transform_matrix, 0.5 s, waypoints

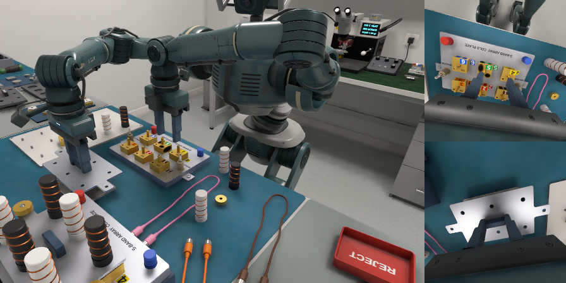R 593 -72 59, -1 0 -100, 0 -100 0, 39. L 383 -10 76, 0 0 -100, -1 100 0, 50. Base. Camera 823 506 430, -67 -56 -49, -65 76 3
right matrix: 1.000 0.005 -0.006 0.593 0.005 -1.000 -0.001 -0.072 -0.006 0.001 -1.000 0.059; gripper: 0.039
left matrix: -1.000 -0.008 -0.001 0.383 -0.008 1.000 0.004 -0.010 0.001 0.004 -1.000 0.076; gripper: 0.050
base: 0.000 0.000 0.000

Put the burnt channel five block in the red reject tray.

right matrix: 1.000 0.005 0.002 0.598 0.005 -1.000 -0.002 -0.072 0.002 0.002 -1.000 0.032; gripper: 0.001
left matrix: -1.000 -0.008 0.002 0.384 -0.008 1.000 -0.001 -0.037 -0.002 -0.001 -1.000 0.032
